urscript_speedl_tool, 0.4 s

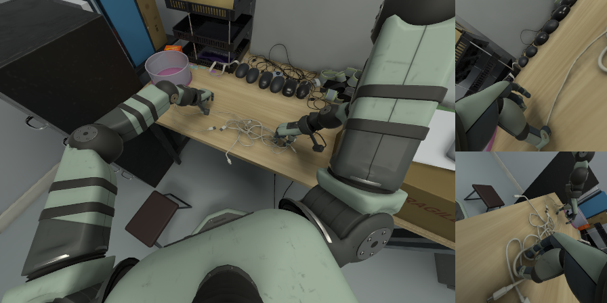R 212 519 321, 2 100 -2, -92 3 38, 12, tips 13 22 105, 13 56 105, 5 37 62, -8 33 56. L -88 518 520, 7 98 16, -43 18 -89, 43, tips 12 -1 100, 13 -78 100, 5 -37 62, -8 -34 55. Camera 1283, 0 88 48, 100 0 0

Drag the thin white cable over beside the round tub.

speedl(in_tool([0.000, 0.000, 0.000, 0.00, 0.00, 0.00]), a=5) # right
rq_move(216) # right
set_thumb([0.000, 0.000, 0.000]) # right
set_index([0.000, 0.000, 0.000]) # right
set_middle([0.000, 0.000, 0.000]) # right
set_ring([0.000, 0.000, 0.000]) # right
speedl(in_tool([0.045, -0.009, -0.039, -0.09, -0.01, -0.10]), a=5) # left
rq_move(185) # left
set_thumb([0.003, -0.034, -0.018]) # left
set_index([0.003, 0.035, -0.017]) # left
set_middle([0.000, 0.000, 0.000]) # left
set_ring([0.000, 0.000, 0.000]) # left
